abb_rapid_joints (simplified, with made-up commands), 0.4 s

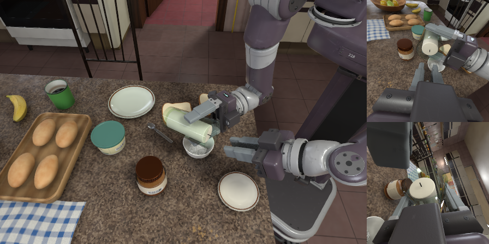R joints 12 54 51 90 0 -103 -81, 507 -287 204, 98 -21 -6, 2 -17 99, 72. L joints -25 37 78 22 91 46 -128, 482 -184 206, 13 -85 -51, -99 -15 1, 20. Torso joints 809. Camera 770 -70 644, -46 -44 -77, -69 73 0
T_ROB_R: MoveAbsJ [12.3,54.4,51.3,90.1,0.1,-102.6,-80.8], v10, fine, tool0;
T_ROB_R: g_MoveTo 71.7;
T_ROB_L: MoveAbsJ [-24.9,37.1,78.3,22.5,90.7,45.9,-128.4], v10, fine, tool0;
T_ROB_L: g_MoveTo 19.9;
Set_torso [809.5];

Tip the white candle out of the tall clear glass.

T_ROB_R: MoveAbsJ [12.5,54.4,52.1,89.4,-0.5,-106.7,-92.1], v40, fine, tool0;
T_ROB_R: g_MoveTo 61.8;
T_ROB_L: MoveAbsJ [-24.8,38.6,77.7,21.5,91.3,46.7,-129.5], v20, fine, tool0;
